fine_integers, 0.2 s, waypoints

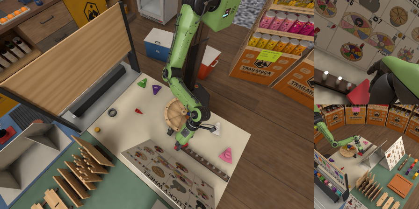R 497 -463 65, 0 7 -100, 22 -97 -7, 58, tips 16 9 124, 21 106 123, 5 57 116, -10 40 66. Base. Camera 602 -633 849, -43 17 -89, 48 88 -6
49650,-46279,6498,-30525,-3414,-73,5772,1560,900,12398,2147,10595,12334,451,5749,11605,-987,3976,6598,0,0,0

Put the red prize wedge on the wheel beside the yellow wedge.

48944,-47155,6466,-30612,-2417,103,5607,1559,848,12397,2148,10567,12369,451,5449,11406,-986,3979,6568,1,0,-2
